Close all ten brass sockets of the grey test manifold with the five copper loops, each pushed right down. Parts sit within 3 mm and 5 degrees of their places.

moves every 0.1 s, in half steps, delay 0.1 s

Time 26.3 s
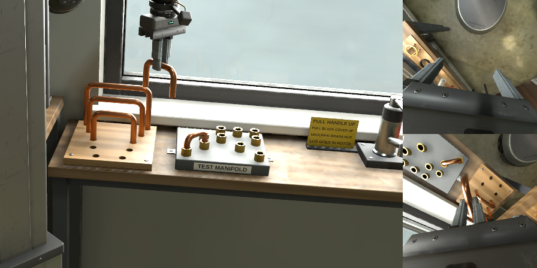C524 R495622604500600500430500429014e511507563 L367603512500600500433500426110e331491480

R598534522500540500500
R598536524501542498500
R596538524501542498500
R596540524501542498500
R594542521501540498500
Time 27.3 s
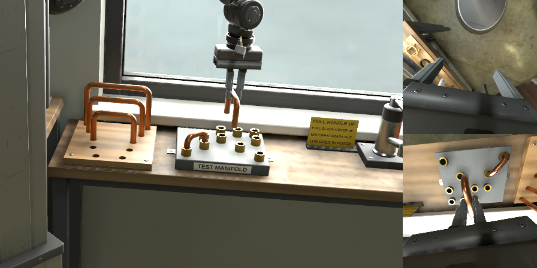C524 R539642614499600500401499487014e519531569 L368603512500600500433500426110e331491480

R520534505501516498500
R508526501501508498500
R502512501500504500500
R500504500
hold
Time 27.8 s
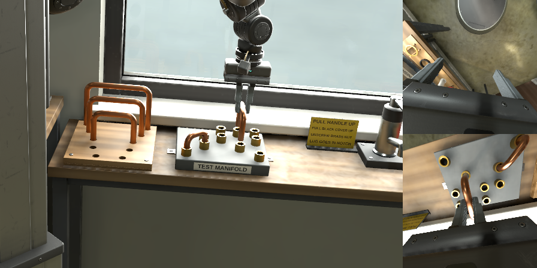C524 R543649615500600500400500498014e518537571 L368603512500600500433500426110e332491480

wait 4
R499498497
hold
hold
R500498500
hold
R500500500
R501502503
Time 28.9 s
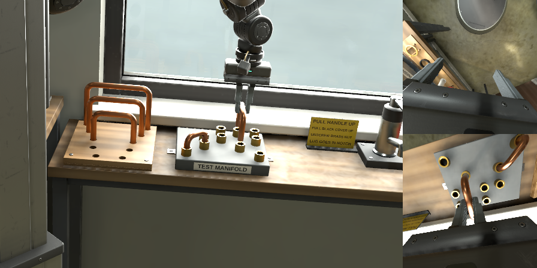C524 R543649615500600500400500498014e519536571 L368603512500600500433500426110e332491480

R501508503501500498500
R499514502
R498520499
R500522500
R500522500
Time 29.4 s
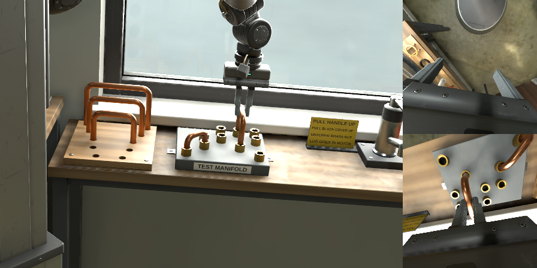C524 R543652615501600500400501498014e518539572 L368603512500600500433500426110e332491480

R500522500
R500518500
R501514498
hold
hold
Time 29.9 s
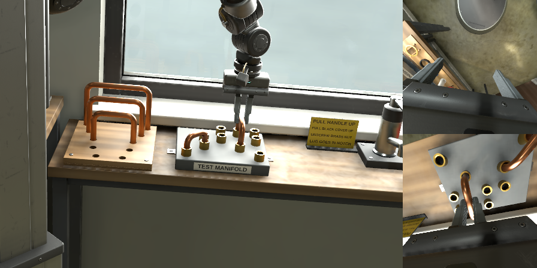C524 R543656616501600500400501498014e517542573 L367603512500600500433500426110e332491480

hold
hold
R498502499500500500518
R498500499
hold
hold
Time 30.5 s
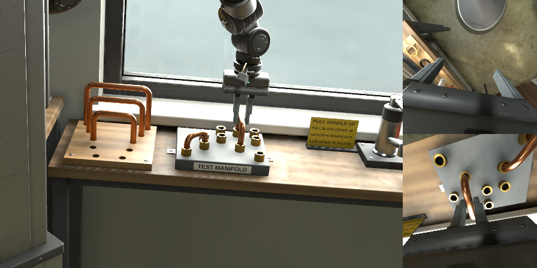C524 R543656616501600500400501498031e518542573 L368603512500600500433500426110e332491480

hold
hold
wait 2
R500482500
R498464499500498500500
R492448499500486500500
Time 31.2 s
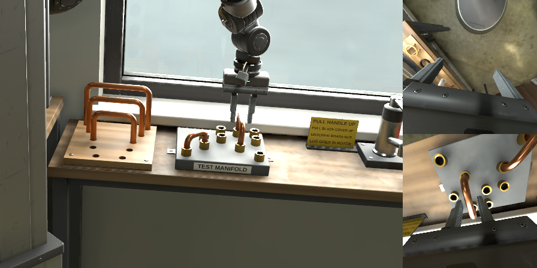C524 R543653616501600500400501497032e518540572 L368603512500600500433500426110e332491480

R480444497500476500500
R460448494500466500500
R443456492499462502500
R431468492499458502500
R424476492500458500500
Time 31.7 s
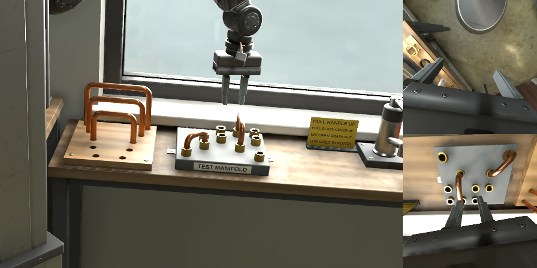C524 R533642614500600500404500471032e518528569 L368603512500600500433500426110e332491480

R420482493500458500500
R420488491500458500500
R422492491499458502500
R422494491499460502500
R422496493500460500500
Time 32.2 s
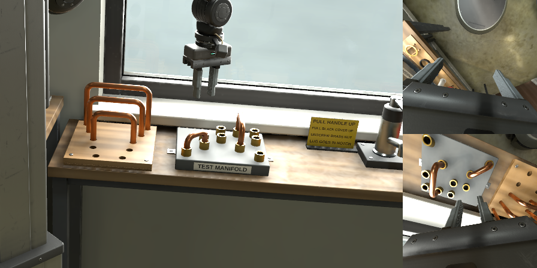C524 R514639613500600500420500440032e515522569 L368603512500600500433500426110e332491480

R420498493500460500500
R419500490500458500500
R420500491497458501500
R420502491500458500500e482506521
R422504491500460500500
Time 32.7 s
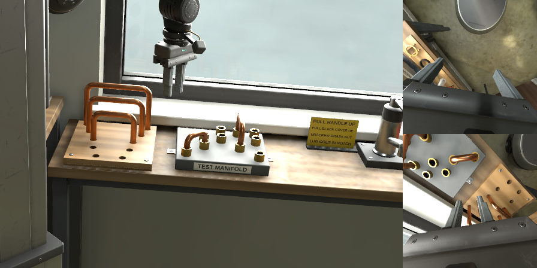C524 R495639611500600500446500416032e512523573 L368603512500600500433500426110e332491480

R420504491500460500500
R420504493499458502500
R420506491500458500500
R422506491500460500500
R426510493500462500500
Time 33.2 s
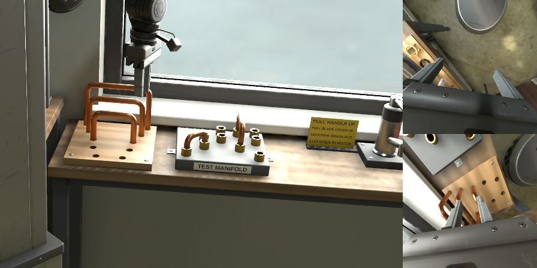C524 R476640609500600500478500403032e509529578 L368603512500600500433500426110e332491480

R434512493500466500500
R447516494500470500500
R460518494500476500500
R476518496500484500500
R488518498500492500500
